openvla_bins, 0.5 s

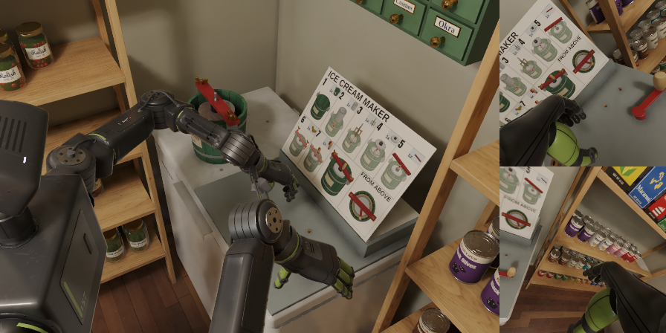R 112 211 802, 0 73 69, 100 -5 5, 96, tips 15 -12 123, 21 106 124, 4 106 125, -13 107 122, -28 104 102. L 72 87 1167, -2 70 72, -96 19 -21, 52, tips 15 -13 124, 21 -80 125, 4 -80 125, -13 -81 122, -27 -83 109. Base. Camera 1852, 0 -73 -69

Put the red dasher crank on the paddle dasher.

128 129 127 128 128 128 255 128 128 128 128 128 128 128 128 128 128 128 128 128 128 128 157 206 102 131 101 102 136 128 128 128 128 128 128 128 128 128 128 128 128 128 128 128 128 128 128
